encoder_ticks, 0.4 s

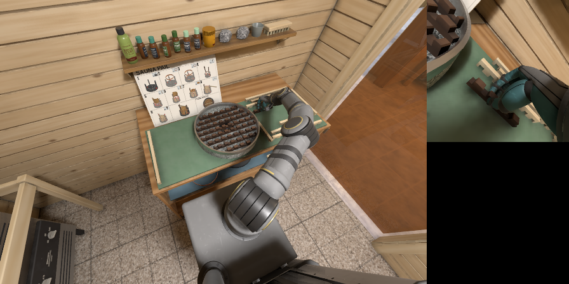R joints 66 77 44 51 -11 35 -55, 545 -386 36, 7 0 -100, 100 1 7, 8, tips 13 28 104, 20 49 105, 6 49 105. Torso joints 521. Base. Head -22 56. Camera 5 131 721, 51 -21 -83, -37 -93 0
2801,2921,2545,2623,1917,2450,1419,8,13,28,104,20,49,105,6,49,105,521,0,0,2048,1798,2689

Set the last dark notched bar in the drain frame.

2810,2830,2543,2689,1926,2463,1469,0,15,43,99,19,42,103,5,41,101,521,0,0,2048,1798,2689
